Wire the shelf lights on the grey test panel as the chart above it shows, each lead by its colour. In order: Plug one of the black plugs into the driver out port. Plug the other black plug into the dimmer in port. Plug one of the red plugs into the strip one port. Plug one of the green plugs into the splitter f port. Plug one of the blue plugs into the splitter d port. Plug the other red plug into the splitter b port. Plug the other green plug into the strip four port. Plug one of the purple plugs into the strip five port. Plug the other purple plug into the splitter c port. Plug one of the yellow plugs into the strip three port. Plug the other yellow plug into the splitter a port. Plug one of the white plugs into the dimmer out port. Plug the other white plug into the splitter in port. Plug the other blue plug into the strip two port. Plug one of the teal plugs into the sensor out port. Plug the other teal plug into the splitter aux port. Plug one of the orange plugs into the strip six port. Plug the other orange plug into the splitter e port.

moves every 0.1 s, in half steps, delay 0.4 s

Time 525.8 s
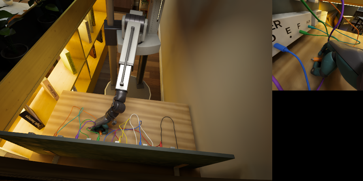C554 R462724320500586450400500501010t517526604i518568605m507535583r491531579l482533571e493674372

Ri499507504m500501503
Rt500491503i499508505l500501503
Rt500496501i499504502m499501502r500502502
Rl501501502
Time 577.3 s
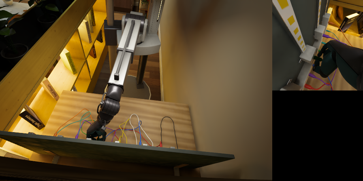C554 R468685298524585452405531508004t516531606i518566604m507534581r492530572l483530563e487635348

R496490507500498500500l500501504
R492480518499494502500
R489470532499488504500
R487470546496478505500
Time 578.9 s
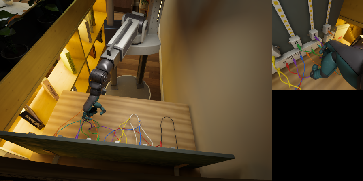C554 R462677329541582460417515446024t517518606i516578605m506536586r492532579l482532571e472633390

R491500552489462501500
R493500546490464499500
R494502538492470497500
R495502528494478498500
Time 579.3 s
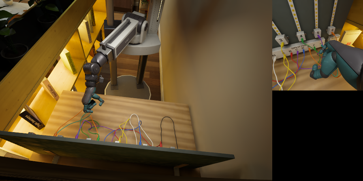C554 R460677342550580467437508423024t517518606i516578605m506536586r492532579l482532571e462635404

R496502518496484499500
R497500509
R499500502500496500500
hold
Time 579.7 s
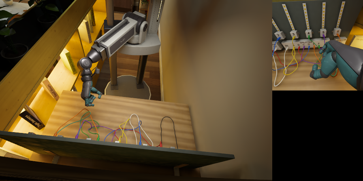C554 R459676353558577475459502409024t517518606i516578605m506536586r492532579l482532571e453637412

hold
hold
hold
hold
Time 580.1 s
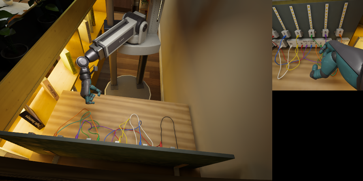C554 R459676356561576478466500406024t517518606i516578605m506536586r492532579l482532571e450638414

hold
hold
hold
hold
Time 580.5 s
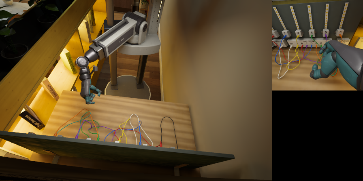C554 R459676356561576478466500406024t517518606i516578605m506536586r492532579l482532571e450638414

hold
hold
hold
hold
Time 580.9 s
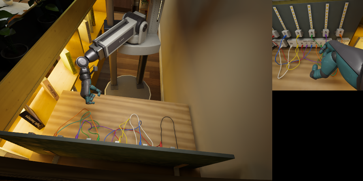C554 R459676356561576478466500406024t517518606i516578605m506536586r492532579l482532571e450638414

done
